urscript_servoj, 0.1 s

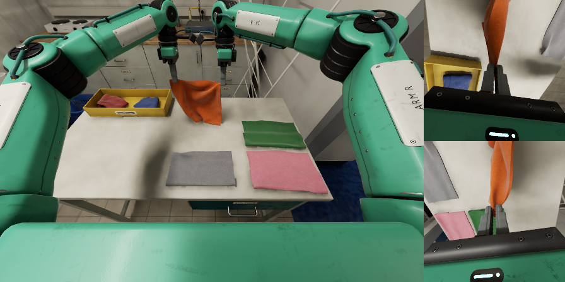R joints 108 9 -106 57 -62 97 -43, 695 -46 1074, -18 -1 -98, 98 -2 -18, 7. L joints 100 20 -91 57 104 -106 -47, 717 159 1073, -19 -1 -98, -98 -6 19, 4. Torso joints 603. Base. Head 0 52. Camera 133 1 1387, 62 0 -79, 0 -100 0
servoj([1.8805, 0.1596, -1.8417, 0.9904, -1.0773, 1.6872, -0.7548]) # right
rq_move(240) # right
servoj([1.7503, 0.3449, -1.5864, 0.9924, 1.8099, -1.8451, -0.8290]) # left
rq_move(246) # left
set_torso([0.603])
set_base([0.000, 0.000, 0.0000])
set_head([-0.0010, 0.9006])

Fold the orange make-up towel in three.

servoj([1.8983, 0.1682, -1.8238, 1.0066, -1.0429, 1.7403, -0.7437]) # right
rq_move(237) # right
servoj([1.7671, 0.3593, -1.5698, 1.0259, 1.8405, -1.8966, -0.8132]) # left
rq_move(255) # left
set_base([0.000, 0.000, -0.0002])
set_head([0.0003, 0.9007])
